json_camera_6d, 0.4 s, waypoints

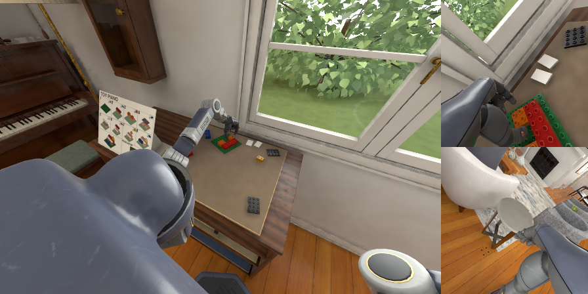R 527 378 115, 2 72 69, 2 69 -72, 96, tips 15 -12 123, 21 106 124, 4 106 125, -13 107 122, -28 104 102. L 61 -68 843, 2 74 67, -79 43 -45, 29, tips 15 -17 124, 15 -77 125, 7 -44 68, -10 -41 60, -22 -41 54. Base. Head 48 43. Camera 1370, 0 -73 -68
{"right": {"position": [0.527, 0.378, 0.115], "rotation": [1.000, -0.030, -0.004, 0.018, 0.690, -0.724], "gripper": 0.096, "thumb": [0.015, -0.012, 0.123], "index": [0.021, 0.106, 0.124], "middle": [0.004, 0.106, 0.125], "ring": [-0.013, 0.107, 0.122], "little": [-0.028, 0.104, 0.102]}, "left": {"position": [0.061, -0.068, 0.843], "rotation": [0.618, 0.518, -0.591, -0.786, 0.429, -0.446], "gripper": 0.029, "thumb": [0.015, -0.017, 0.124], "index": [0.015, -0.077, 0.125], "middle": [0.007, -0.044, 0.068], "ring": [-0.010, -0.041, 0.060], "little": [-0.022, -0.041, 0.054]}, "base": [0.000, 0.000, 0.000], "head": [0.842, 0.750]}

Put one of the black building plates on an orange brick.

{"right": {"position": [0.527, 0.378, 0.115], "rotation": [1.000, -0.029, -0.003, 0.018, 0.691, -0.723], "gripper": 0.096, "thumb": [0.015, -0.012, 0.123], "index": [0.021, 0.106, 0.124], "middle": [0.004, 0.106, 0.125], "ring": [-0.013, 0.107, 0.122], "little": [-0.028, 0.104, 0.102]}, "left": {"position": [0.063, -0.072, 0.822], "rotation": [0.618, 0.518, -0.591, -0.786, 0.428, -0.447], "gripper": 0.029, "thumb": [0.015, -0.015, 0.124], "index": [0.015, -0.077, 0.125], "middle": [0.006, -0.043, 0.073], "ring": [-0.010, -0.041, 0.063], "little": [-0.022, -0.040, 0.058]}, "base": [0.000, 0.000, 0.000], "head": [0.840, 0.750]}
